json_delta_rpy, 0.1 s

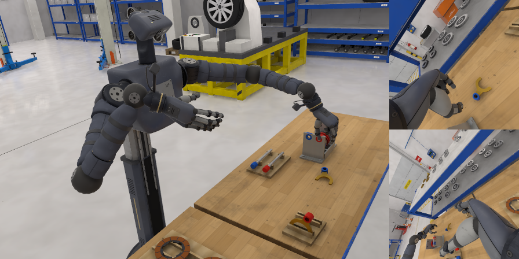R 480 -174 472, 20 96 -21, 89 -27 -37, 96, tips 15 -12 123, 21 106 124, 4 106 125, -13 107 122, -28 104 102. L 680 367 169, 0 12 -99, -98 19 3, 24, tips 15 -19 124, 15 -74 125, 6 -44 75, -10 -40 66, -22 -39 59. Base. Camera 1055 -921 827, -59 69 -41, 78 62 -8

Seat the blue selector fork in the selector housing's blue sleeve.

{"left": {"position": {"x": 2.8, "y": -3.2, "z": -18.5}, "rotation": {"roll": -0.4, "pitch": -0.2, "yaw": 2.1}}}
